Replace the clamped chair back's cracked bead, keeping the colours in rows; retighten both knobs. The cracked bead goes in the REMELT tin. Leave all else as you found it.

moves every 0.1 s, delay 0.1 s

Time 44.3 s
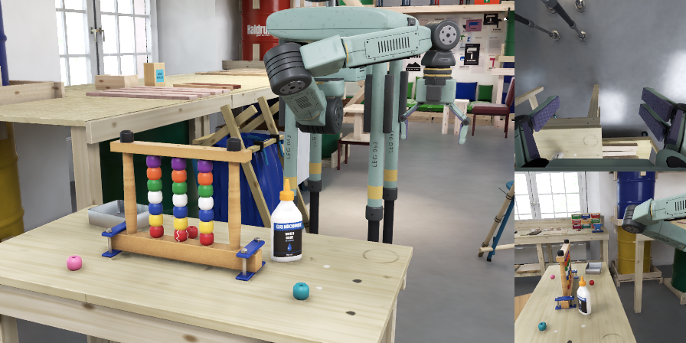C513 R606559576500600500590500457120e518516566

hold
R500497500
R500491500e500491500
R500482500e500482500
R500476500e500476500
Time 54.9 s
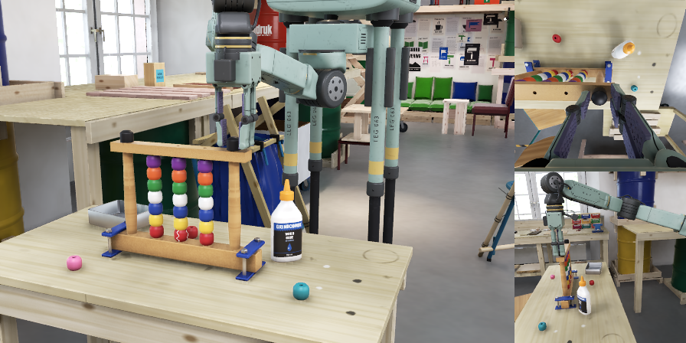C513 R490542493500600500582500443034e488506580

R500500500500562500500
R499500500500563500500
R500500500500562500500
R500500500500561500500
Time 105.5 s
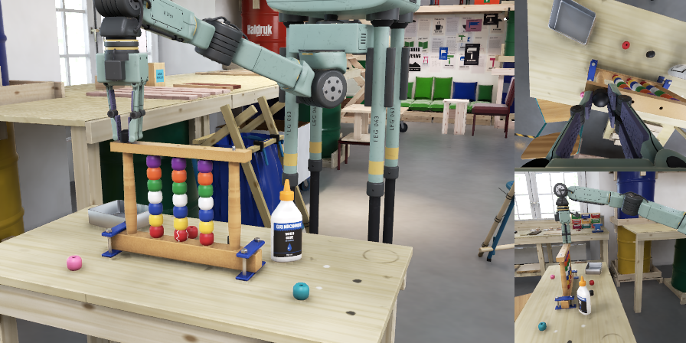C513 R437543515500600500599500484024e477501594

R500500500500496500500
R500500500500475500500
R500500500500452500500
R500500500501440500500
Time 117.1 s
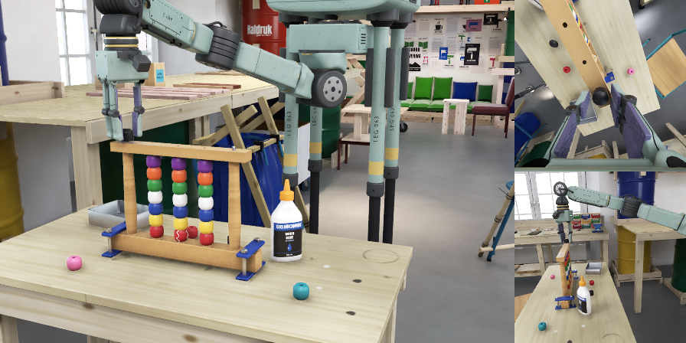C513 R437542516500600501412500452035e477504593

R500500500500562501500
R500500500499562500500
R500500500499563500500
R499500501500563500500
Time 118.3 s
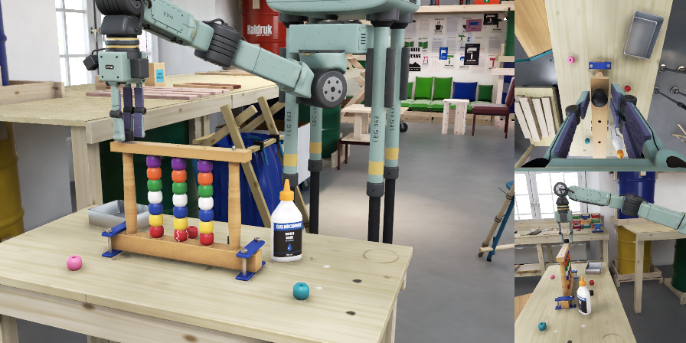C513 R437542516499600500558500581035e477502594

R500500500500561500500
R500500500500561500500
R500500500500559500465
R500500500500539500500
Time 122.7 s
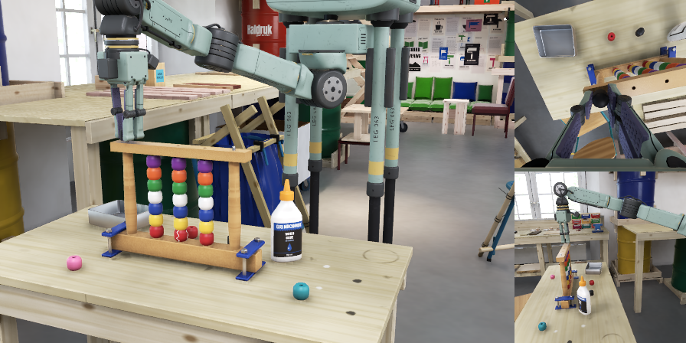C513 R437542516501600501581500442026e477505592

hold
R500501500500505501500
R500501500500525501500
R500500500500547500500
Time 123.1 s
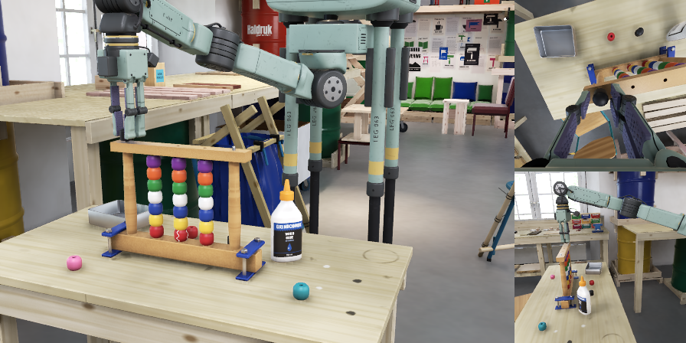C513 R437541516500600501578501437034e476505593

R500500500499560500500
R500500500500562500500
R500500501500562500500
R500501500500562500500
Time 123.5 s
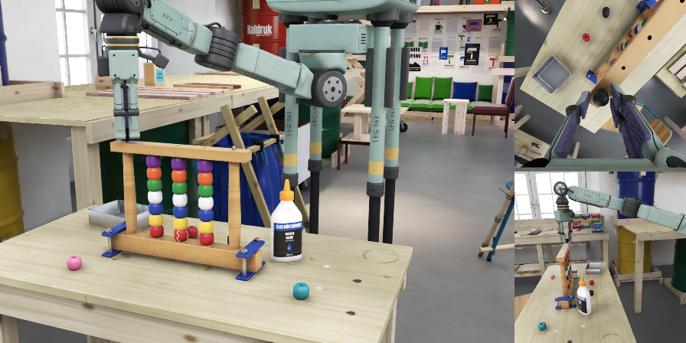C513 R437541516500600501504501400034e477505593

R500501500500561501500
R500500500500561501500
R500500500500563500500
R500501500499564500500
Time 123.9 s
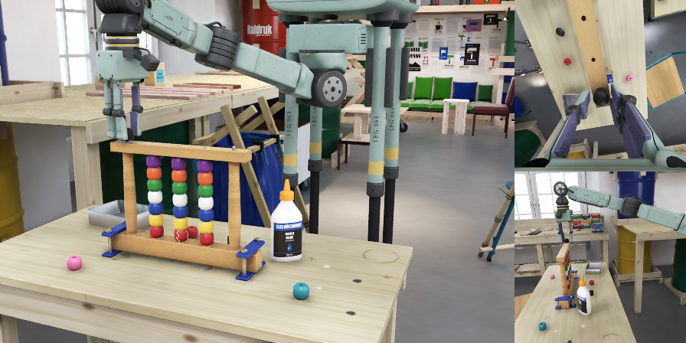C513 R437541516500600501425500433034e477504593

R500501499499563500500
R500500500500562500500
R500500500500562500500
R500500500500562501500
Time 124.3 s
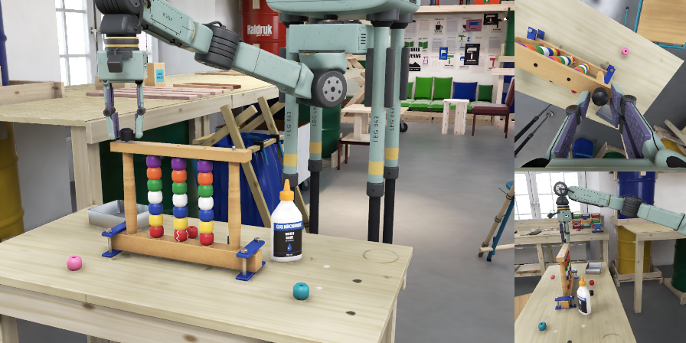C513 R437542516500600500401500517034e477504593

R500500500500563500500
R500500500500562500500
R500501500500563500500
R500500500500562501500
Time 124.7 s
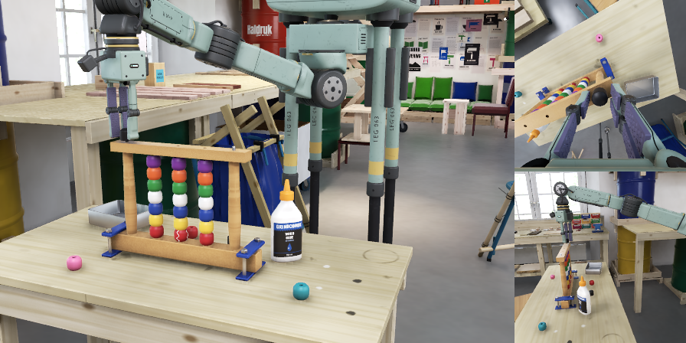C513 R437542516500600501451500587034e477504593

R500500500500563500500
R500500500500562500500e502495501
R500501500500563500500
R500500500500562501500
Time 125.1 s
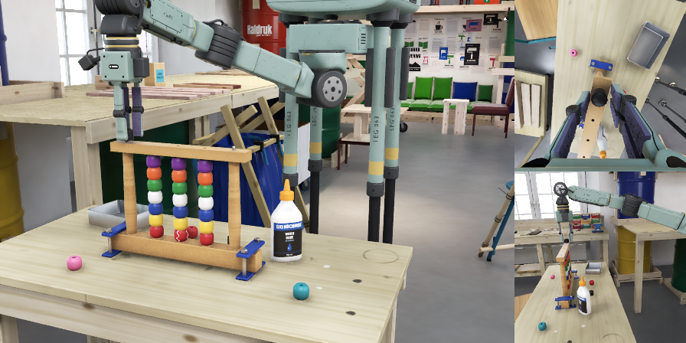C513 R437542516500600501538500592034e477502593

R500500500500562500500
R500500500500561500500
R500500500500562500500
R500500500500559501466
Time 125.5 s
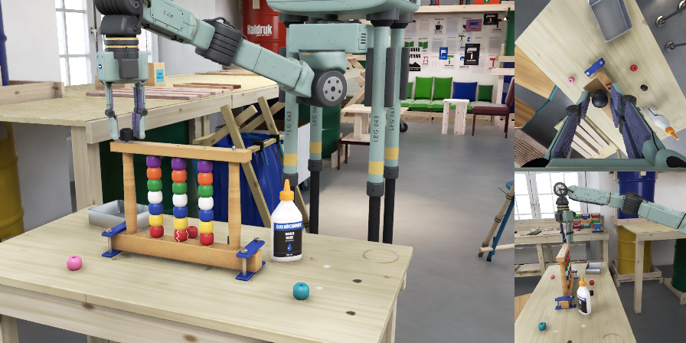C513 R437542516500600501596500527034e478501593

R500501500500537500500
R500501500500515500500
hold
R500500500
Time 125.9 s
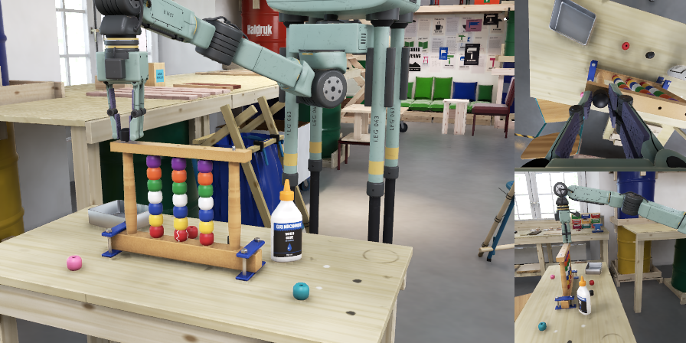C513 R437542516500600501599500483025e478501594

hold
hold
hold
R500500500500496500500
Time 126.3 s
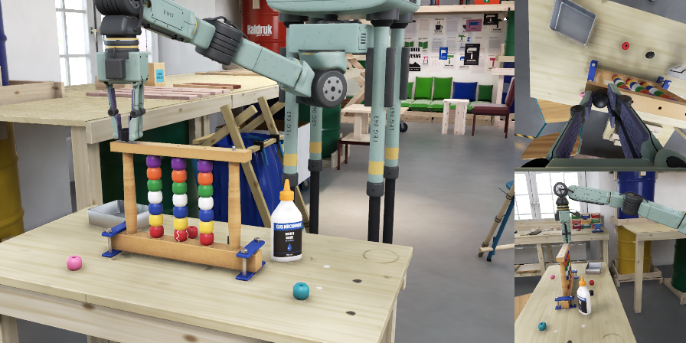C513 R437542516500600501599500484024e478501594

R500500500500475500500
R500500500500452500500
R500500500500441500500
R501500500500438499500
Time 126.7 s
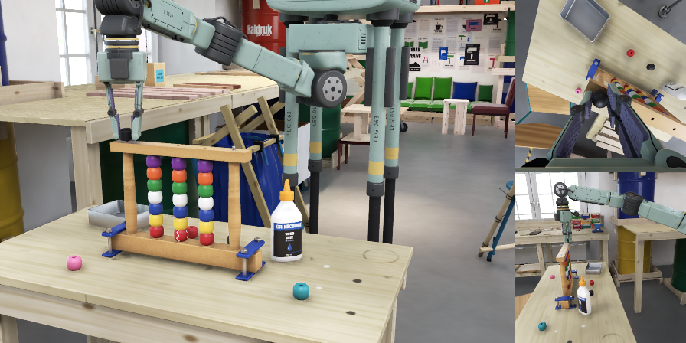C513 R437542516500600500596500529024e477501594

R501500500500438499500
R501500501500438500500
R501500501501437500500
R501500501501437499500
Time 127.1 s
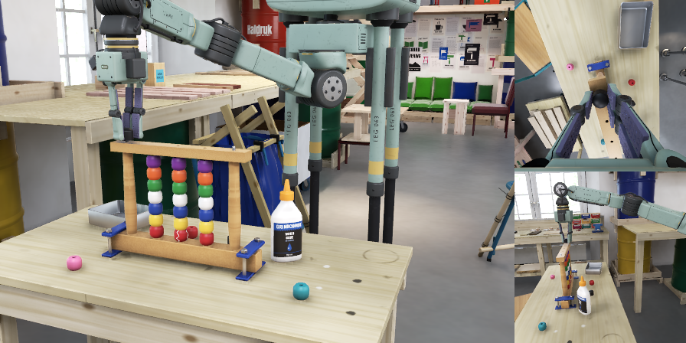C513 R437542515499600500539500592024e477502594

R501500501501437499500
R501500502501437499500
R501500502501438500500
R501500502501437500500
